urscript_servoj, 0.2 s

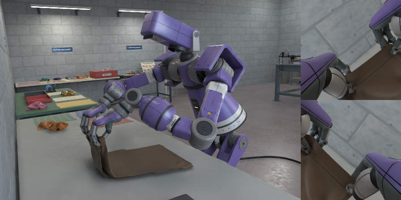R joints 94 40 -76 113 28 -70 66, 576 -69 927, 23 5 -97, 96 17 24, 0, tips 16 46 121, 16 59 125, 4 58 125, -13 52 122. L joints 68 27 -42 112 20 -79 38, 578 65 927, 23 -7 -97, -95 21 -24, 0, tips 16 -47 121, 25 -57 126, 4 -58 126, -12 -51 122. Torso joints 409. Base. Camera 832 980 1257, -47 -87 -18, -88 48 -5
servoj([1.6394, 0.6999, -1.3247, 1.9674, 0.4834, -1.2216, 1.1459]) # right
rq_move(255) # right
set_thumb([0.016, 0.046, 0.121]) # right
set_index([0.016, 0.059, 0.125]) # right
set_middle([0.004, 0.058, 0.125]) # right
set_ring([-0.013, 0.052, 0.122]) # right
servoj([1.1949, 0.4769, -0.7391, 1.9557, 0.3492, -1.3706, 0.6697]) # left
rq_move(255) # left
set_thumb([0.016, -0.047, 0.121]) # left
set_index([0.025, -0.057, 0.126]) # left
set_middle([0.004, -0.058, 0.126]) # left
set_ring([-0.012, -0.051, 0.122]) # left
set_torso([0.409])
set_base([0.000, 0.000, 0.0000])

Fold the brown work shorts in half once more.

servoj([1.6394, 0.7017, -1.3245, 1.9726, 0.4824, -1.2248, 1.1475]) # right
set_thumb([0.019, 0.069, 0.108]) # right
set_index([0.020, 0.037, 0.116]) # right
set_middle([0.005, 0.048, 0.120]) # right
servoj([1.1937, 0.4785, -0.7385, 1.9612, 0.3494, -1.3731, 0.6706]) # left
set_thumb([0.019, -0.071, 0.108]) # left
set_index([0.019, -0.036, 0.116]) # left
set_middle([0.005, -0.047, 0.120]) # left
set_base([-0.002, 0.000, 0.0000])
